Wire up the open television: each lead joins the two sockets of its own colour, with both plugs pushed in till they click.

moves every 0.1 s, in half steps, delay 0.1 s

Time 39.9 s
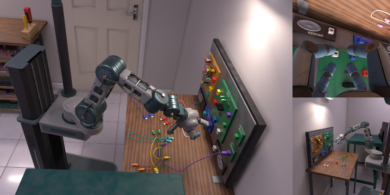C538 R583706464563571530510454588041t500470657i530500657m500530658r470500658e478630457

R494532602500460506500
R494534602501460504500
R494534602503462503500
R494534602503462503500
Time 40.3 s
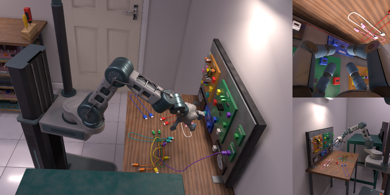C538 R581712483552573545489454588041t500470657i530500657m500530658r470500658e486633460

R494534602501460501500
R494534602501460501500
R496534600503460500500
R494534602503460500500e557540526
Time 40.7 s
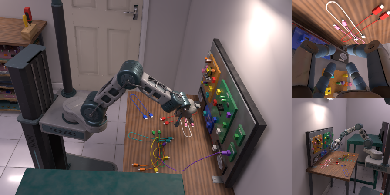C538 R579719505536573558465453581041t500470657i530500657m500530658r470500658e497638464

R494536602503462500500
R494534602504462499500
R497534602506460497500
R497536602504460499500
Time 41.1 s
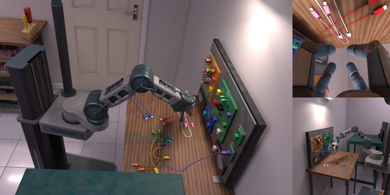C538 R578727530515571568441451564041t500470657i530500657m500530658r470500658e509647471

R496536600506462497500
R494542593506466497500
R496552578504470499500
R497556551504480499500
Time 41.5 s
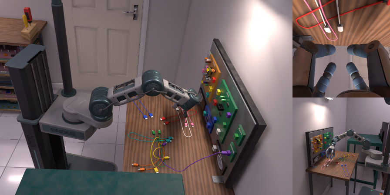C538 R576736550497569572425450544041t500470657i530500657m500530658r470500658e522659483

R500554525
R499532507501498499500
R500510500500500500500
hold
